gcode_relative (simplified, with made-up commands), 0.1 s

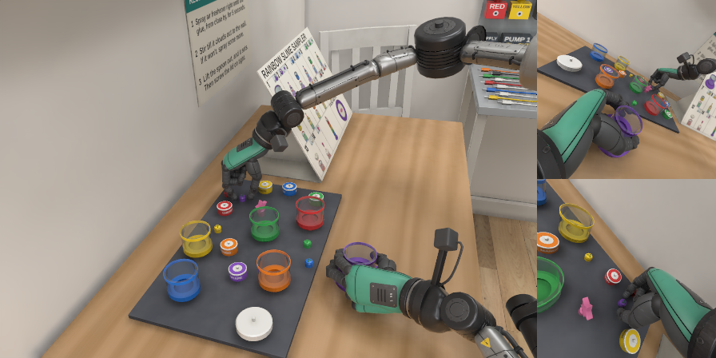R 677 -330 24, 0 0 -100, 100 8 0, 10, tips 14 28 124, 15 64 125, 6 43 75, -10 40 66, -22 39 59. L 445 -114 38, 9 -93 -36, -99 -10 2, 42, tips 15 -16 124, 24 -71 126, 6 -75 125, -10 -43 55, -22 -42 51. Base. Camera 536 456 558, 9 -84 -53, -100 -7 -4

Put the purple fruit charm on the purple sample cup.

T1 G91 G1 X0.9 Y0.5 Z1.0 A0.0 B0.0 C0.0 S3.4
T2 G91 G1 X0.0 Y0.0 Z0.0 A0.0 B0.0 C0.0 S27.2
